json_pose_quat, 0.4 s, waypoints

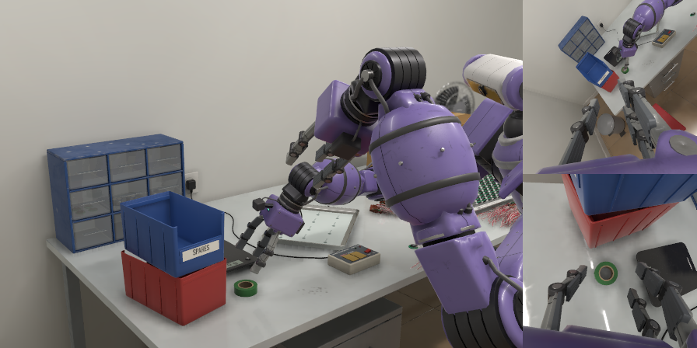R 691 -149 100, 53 4 -85, 30 -94 15, 84. L 542 230 459, 46 -61 -64, -88 -28 -37, 42. Camera 508 1139 687, 12 -96 -27, -99 -12 0
{"right": {"position": [0.691, -0.149, 0.100], "rotation": [0.028, 0.946, 0.169, 0.274], "gripper": 0.084}, "left": {"position": [0.542, 0.230, 0.459], "rotation": [0.086, 0.686, -0.593, 0.413], "gripper": 0.042}}

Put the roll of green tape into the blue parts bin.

{"right": {"position": [0.715, -0.148, 0.033], "rotation": [0.029, 0.947, 0.165, 0.274]}}
